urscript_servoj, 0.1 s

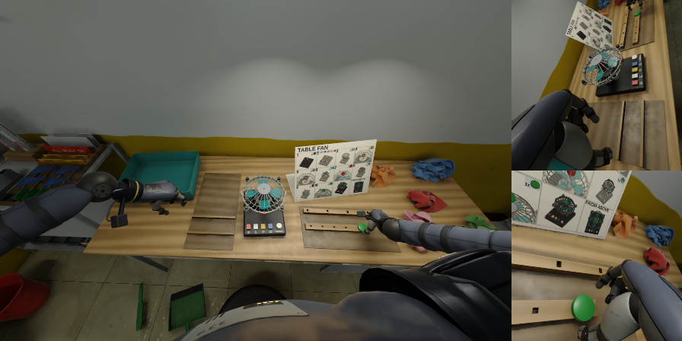R joints -12 76 -46 90 -2 -34 120, 315 -573 68, 0 1 -100, 71 -70 0, 42, tips 15 8 125, 15 85 126, 6 44 74, -10 40 66, -22 39 59. L joints 62 65 -81 113 90 -46 -29, 450 200 290, 0 0 -100, -36 93 0, 26, tips 15 -19 125, 15 -75 125, 6 -43 74, -10 -40 66, -22 -39 59. Torso joints 916. Camera 125 -16 823, 62 -13 -77, -21 -98 0
servoj([-0.2091, 1.3335, -0.7984, 1.5631, -0.0300, -0.5972, 2.0884]) # right
rq_move(144) # right
set_thumb([0.015, 0.008, 0.125]) # right
set_index([0.015, 0.085, 0.126]) # right
set_middle([0.006, 0.044, 0.074]) # right
set_ring([-0.010, 0.040, 0.066]) # right
set_little([-0.022, 0.039, 0.059]) # right
servoj([1.0824, 1.1399, -1.4073, 1.9719, 1.5706, -0.7979, -0.5014]) # left
rq_move(187) # left
set_thumb([0.015, -0.019, 0.125]) # left
set_index([0.015, -0.075, 0.125]) # left
set_middle([0.006, -0.043, 0.074]) # left
set_ring([-0.010, -0.040, 0.066]) # left
set_little([-0.022, -0.039, 0.059]) # left
set_torso([0.916])

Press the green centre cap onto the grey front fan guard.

servoj([-0.1856, 1.2460, -0.7992, 1.4690, -0.0616, -0.5697, 2.0583]) # right
rq_move(145) # right
set_middle([0.006, 0.043, 0.074]) # right
set_little([-0.021, 0.039, 0.059]) # right
set_index([0.016, -0.076, 0.125]) # left
set_little([-0.021, -0.039, 0.059]) # left
